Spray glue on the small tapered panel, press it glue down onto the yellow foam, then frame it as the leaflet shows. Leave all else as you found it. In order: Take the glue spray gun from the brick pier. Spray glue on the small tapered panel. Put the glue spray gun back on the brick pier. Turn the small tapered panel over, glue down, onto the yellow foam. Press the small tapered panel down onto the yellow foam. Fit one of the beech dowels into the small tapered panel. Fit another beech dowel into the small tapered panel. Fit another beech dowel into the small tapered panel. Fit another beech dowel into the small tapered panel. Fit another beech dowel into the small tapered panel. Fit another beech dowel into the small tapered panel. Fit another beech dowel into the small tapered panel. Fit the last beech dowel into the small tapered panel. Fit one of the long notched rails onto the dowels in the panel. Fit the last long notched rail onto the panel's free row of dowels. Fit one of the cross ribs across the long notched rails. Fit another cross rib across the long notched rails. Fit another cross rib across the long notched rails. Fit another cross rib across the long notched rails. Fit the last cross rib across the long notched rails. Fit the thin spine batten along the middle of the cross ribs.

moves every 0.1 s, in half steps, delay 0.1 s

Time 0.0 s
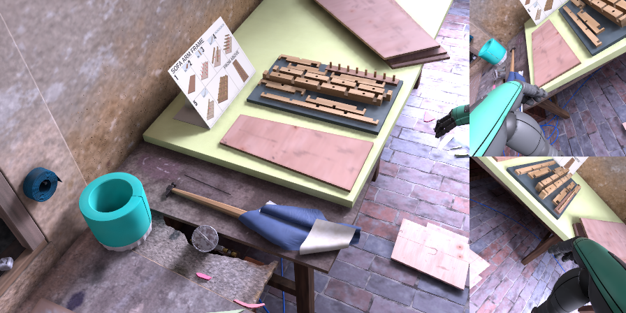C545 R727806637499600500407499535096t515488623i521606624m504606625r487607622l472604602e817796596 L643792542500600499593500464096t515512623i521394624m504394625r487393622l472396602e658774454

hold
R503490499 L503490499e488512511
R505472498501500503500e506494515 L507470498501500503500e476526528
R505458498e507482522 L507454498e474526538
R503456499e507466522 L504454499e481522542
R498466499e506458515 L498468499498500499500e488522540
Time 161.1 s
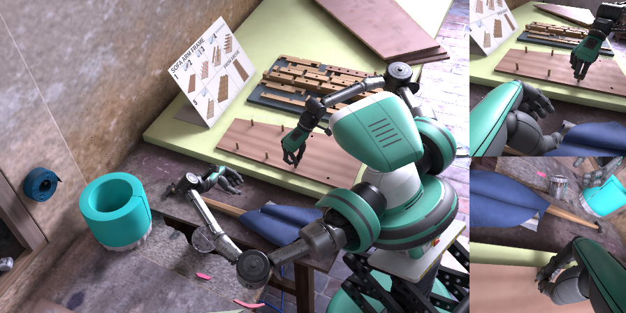C545 R516839572500600501414500449000t514538624i523549625m506555626r490542559l479540554e613792618 L465819528566575495495498400031t515476624i522430626m504430625r487429621l473428609e475806440

hold
hold
hold
R500498500t500503499i500501500m500497499
Rt501500500i500501500m500499500
Rt500499500m500501500
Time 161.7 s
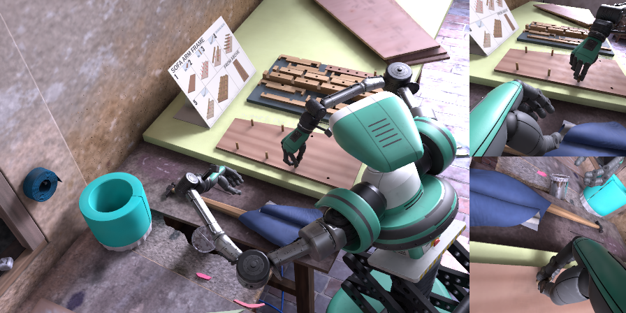C545 R516840572500600501414500449000t514537625i523548625m506555626r490542559l479540554e613792618 L465819528566575495495498400031t515476624i522430626m504430625r487429621l473428609e475806440

Rt500499500i500503501m500502500
Rt500498499i501505501m500502499
Rt500498500i501507502m500502500
Rt501492500i502517500m500508499r500500502l500500502
Rt501489500i501521500m500512499r500498503l500500503
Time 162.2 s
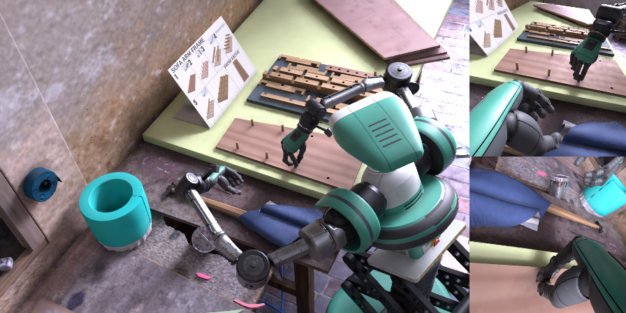C545 R516839572500600501414500449008t514533624i523552626m506560626r490542560l479540554e613792618 L465819528566575495495498400031t515476624i522430626m504430625r487429621l473428609e475806440

Rt501492500i500516500m500509500r500498504
Ri500508500m500504500r500498503
Ri500502500r500500502l500500502
Rr500500502
Rr500500502
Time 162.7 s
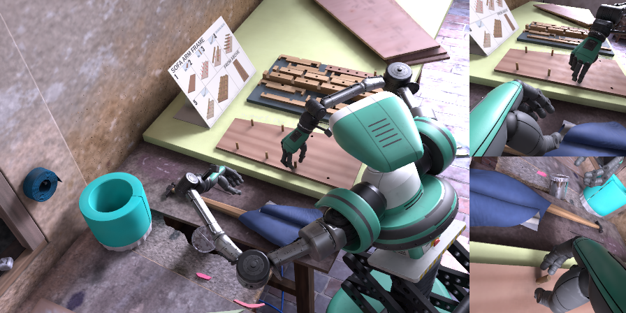C545 R516839572500600501414500449028t515525624i524568625m506568625r490540565l478540558e613792618 L465819528566575495495498400031t515476624i522430626m504430625r487429621l473428609e475806440

Rr500500502l500499501
R502498501
R502496501
R500484500l501499501
R500462500
R506438508500504500500e512470496
R516420520500510500500
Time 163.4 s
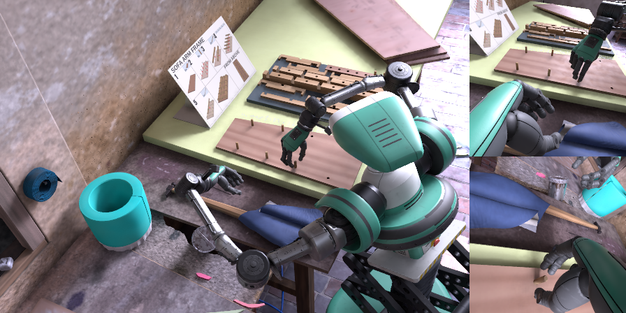C545 R516834572499600501414500449028t515525624i524568625m506568625r490540566l479539560e614789617 L465819528566575495495498400031t515476624i522430626m504430625r487429621l473428609e475806440

R539430547500522500500
R564462579500536500500
R582486600500544500500e617506498
R586496606500546500500
R587496604500546500500
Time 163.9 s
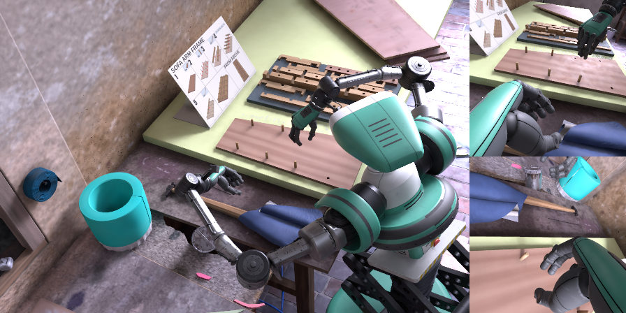C545 R531823590499600500403499475028t515525624i524568625m506568625r490540566l479539560e637788616 L465819528566575495495498400031t515476624i522430626m504430625r487429621l473428609e475806440

R586500606501548498500
R586500606501548498500
R586498606501548498500
R586498606501548498500
R586498606500548500500
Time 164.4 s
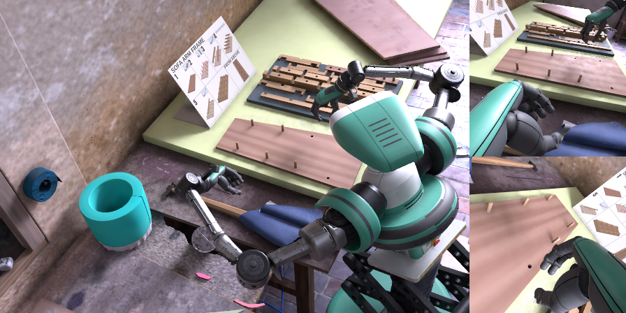C545 R553822617499600500402499517028t515525624i524568625m506568625r490540566l479539560e660796609 L465819528566575495495498400031t515476624i522430626m504430625r487429621l473428609e475806440

R586500606500548500500
R586498606501548498500
R586498606499548497500
R586498608501548498500
R586498608501548498500
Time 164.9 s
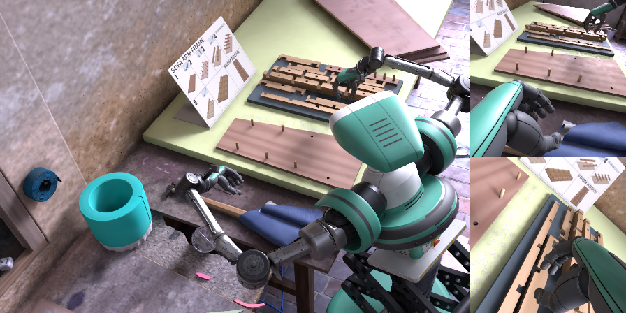C545 R576822644499600499418500557028t515525624i524568625m506568625r490540566l479539560e671801601 L465818528566575495495498400031t515476624i522430626m504430625r487429621l473428609e475806440

R586498606501548498500
R586498606501546498500
R586498606503546499500
R586500606503548499500
R586502606501548498500
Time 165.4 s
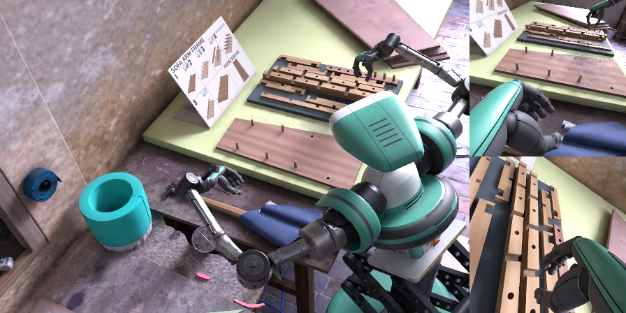C545 R599822671499600499449500586028t515525624i524568625m506568625r490540566l479539560e673802600 L465818528566575495495498400031t515476624i522430626m504430625r487429621l473428609e475806440

R571516590500540500500
R547540561503528499500
R525546532503516499500
R509526511
R501506503
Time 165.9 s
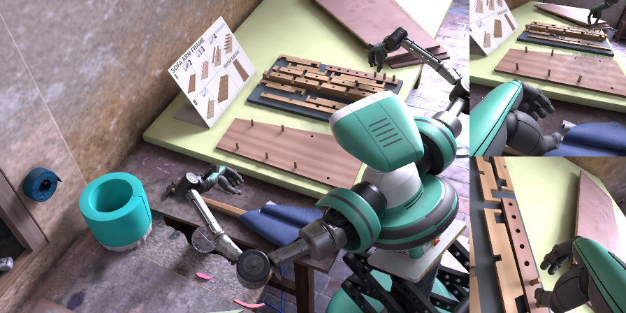C545 R613829688499600499473501596028t515525624i524568625m506568625r490540566l479539560e671802601 L465819528566575495495498400031t515476624i522430626m504430625r487429621l473428609e475806440

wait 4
R498500499
hold
R498500499
hold
hold
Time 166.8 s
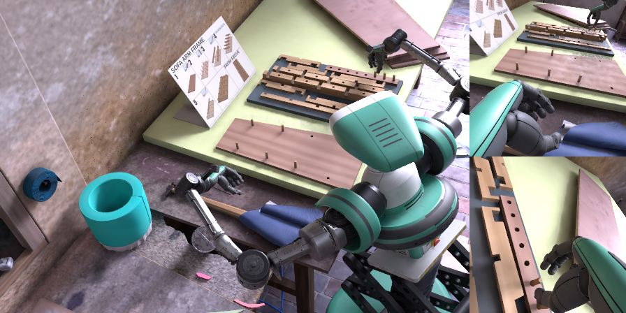C545 R612829688499600499473500596028t515525624i524568625m506568625r490540566l479539560e671802601 L465819528566575495495498400031t515476624i522430626m504430625r487429621l473428609e475806440

R500514500t500503500i500497500m500497500
R500528500t500505500i500495500m500495500
R501534498t500505500i500495500
R501530498t500505500i500495500m500495500
R501520498t500504500i500495500m500495500
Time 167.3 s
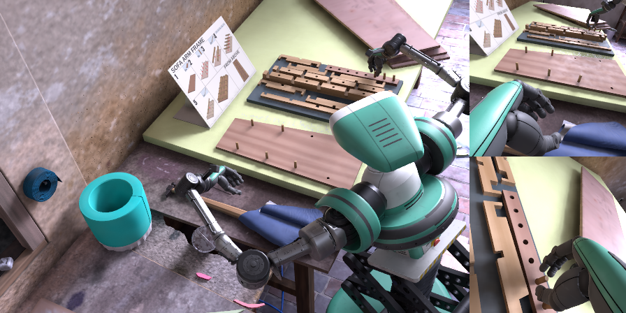C545 R612835688499600499473500596018t515530625i524563626m506563625r490540566l479539560e672803601 L465819528566575495495498400031t515476624i522430626m504430625r487429621l473428609e475806440

Rt500505500i500495500m500495500
Rt500505500i500494500m500495500
Rt500505500i500494500m500495500
R500498500t500505500i500494500m500495500
Rt500505500i500494500m500495500
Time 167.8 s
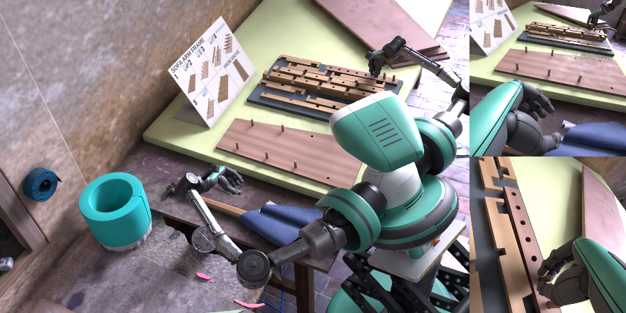C545 R612837688499600499473500596004t516537625i524555626m506556626r490540566l479539560e672803600 L465818528566575495495498400031t515476624i522430626m504430625r487429621l473428609e475806440

Rt500503499i499498499m500499499
Rt500506497i499498498m500497498r500500497l500500498
hold
Rt500507498i500497499m500494498r500500497l501500497
Rr500500497l501500497
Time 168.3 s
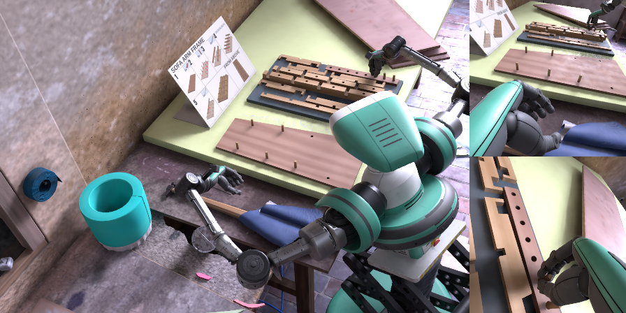C545 R612837688499600499473500596001t516538624i524553625m506556626r490540564l479539558e672803601 L465819528566575495495498400031t515476624i522430626m504430625r487429621l473428609e475806440

R503496499
Rr500501498l500501498
hold
R500500500
Rt500507498r500501498l500501499
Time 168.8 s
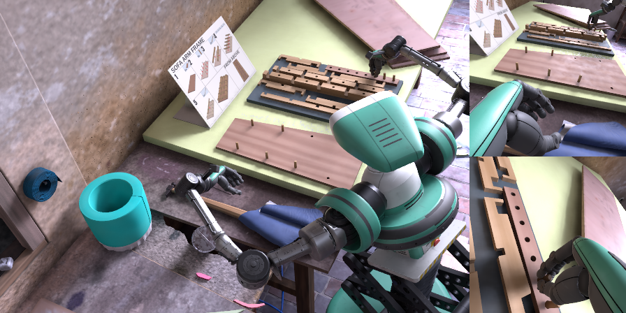C545 R612836688499600499473500596001t516538624i524552625m507555626r490541561l479540555e672803600 L465819528566575495495498400031t515476624i522430626m504430625r487429621l473428609e475806440

R500490500
R500474500t500508498
R499452497l500500499
R494430494
R476430477
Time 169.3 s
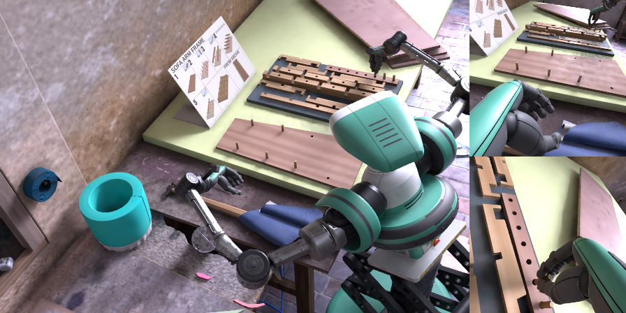C545 R612827687499600499473500596000t516538625i524552625m507555626r490541559l478540553e671802602 L465818528566575495495498400031t515476624i522430626m504430625r487429621l473428609e475806440

R450452449
R428478427
R417494416501500498500t500508497m499493496r499501499
R415500414l500501499
R416502412m499493497
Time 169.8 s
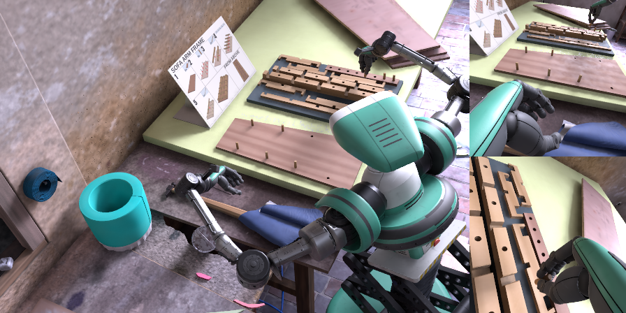C545 R594821669500600500473500596000t516539624i524552625m506555625r490542558l478541553e669801604 L465819528566575495495498400031t515476624i522430626m504430625r487429621l473428609e475806440

R415502414t499508498r500500499
R415502414e466486526
R415502414
R415498414500500500500
R415502414
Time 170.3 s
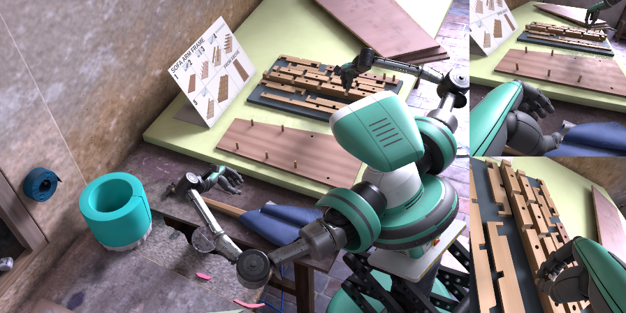C545 R572822647500600500473500596000t517539625i524552625m506555626r490542558l478541552e659798610 L465818528566575495495498400031t515476624i522430626m504430625r487429621l473428609e475806440

R415502414e426478532
R415502414
R415500414
R415500414t498507498
R417502414500500500500e398476514
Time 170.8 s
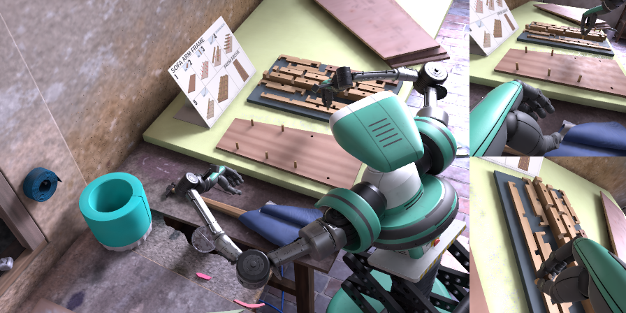C545 R549822625501600500474500596000t517539625i524552625m506555626r490542558l478541552e637794617 L465818528566575495495498400031t515476624i522430626m504430625r487429621l473428609e475806440

R426514421
R438532434
R459550454
R480560478
R496550494t497507497i499498500
